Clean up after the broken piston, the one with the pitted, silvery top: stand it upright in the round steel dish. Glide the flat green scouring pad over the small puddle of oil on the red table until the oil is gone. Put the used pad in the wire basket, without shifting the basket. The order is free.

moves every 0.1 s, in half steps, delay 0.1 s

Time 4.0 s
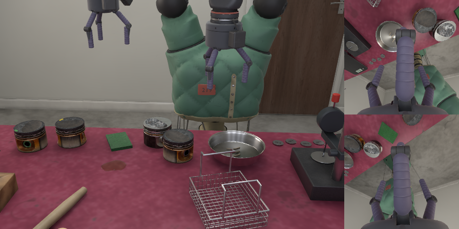C524 R452552484500600500400500505102e461450561 L523570449501600500400501505102e573469510

L391562553
L390564555
L391564556
L392566554
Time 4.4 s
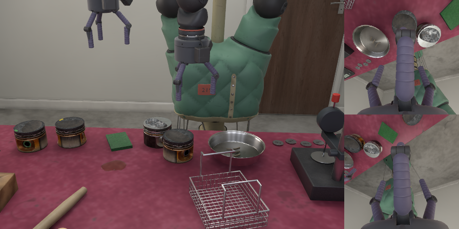C524 R452552484500600500400500505102e461450561 L505581457501600500400501505102e560475509

L399570551
L410574546
L434572535
L459564522
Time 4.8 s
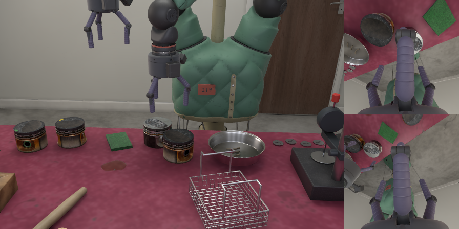C524 R452552484500600500400500505102e461450561 L490593465501600500400501505102e548483509

L480546512
hold
hold
R503496504
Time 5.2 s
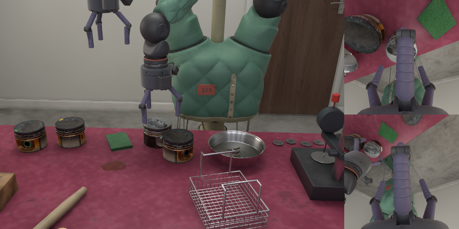C524 R452552484500600500400500505102e461449561 L487599466500600500400500505102e545487509

hold
hold
hold
hold
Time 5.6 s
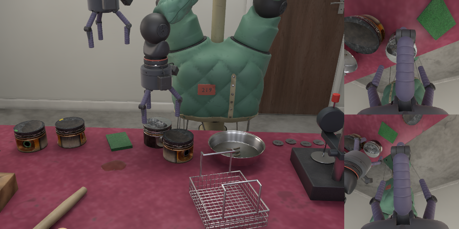C524 R452552484500600500400500505102e461449561 L487599466500600500400500505102e545487509

L504496502
L505494503
hold
hold
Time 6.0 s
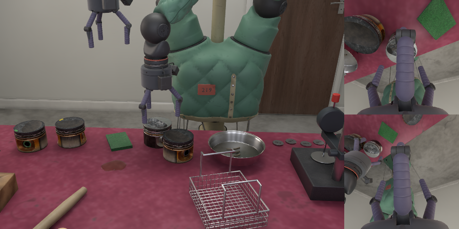C524 R452552484500600500400500505102e461449561 L487599466500600500400500505102e545487509

hold
hold
L503512504
L503530504
